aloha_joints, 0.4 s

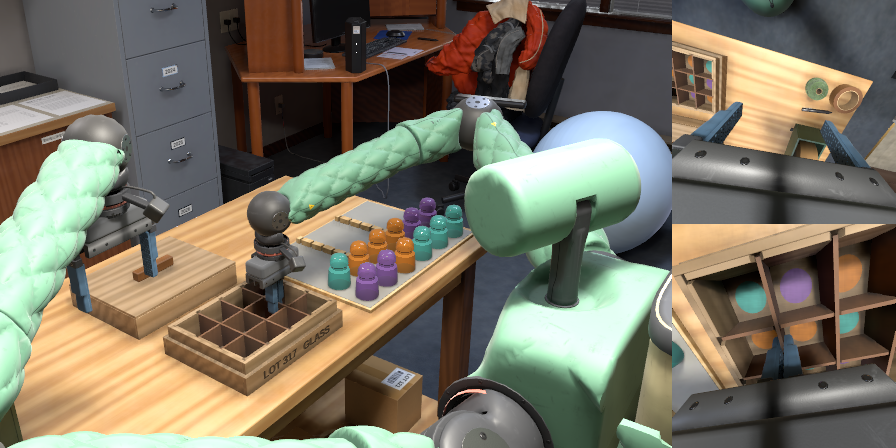R joints 110 43 -110 116 -79 78 -109, 685 -142 48, 0 0 -100, 3 100 0, 3. L joints 127 57 -98 116 118 -103 60, 610 278 326, 0 0 -100, 0 100 0, 110. Torso joints 491. Base. Camera -214 875 883, 53 -73 -43, -81 -58 -2
[2.222, 1.002, -1.704, 2.017, 2.064, -1.792, 1.047, 1.00, 1.928, 0.757, -1.922, 2.025, -1.387, 1.365, -1.904, 0.03, 0.491, 0.000, 0.000, 0.000]

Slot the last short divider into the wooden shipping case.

[2.222, 1.002, -1.704, 2.016, 2.064, -1.792, 1.047, 1.00, 1.927, 0.757, -1.922, 2.023, -1.386, 1.365, -1.906, 0.22, 0.491, 0.000, 0.000, 0.000]
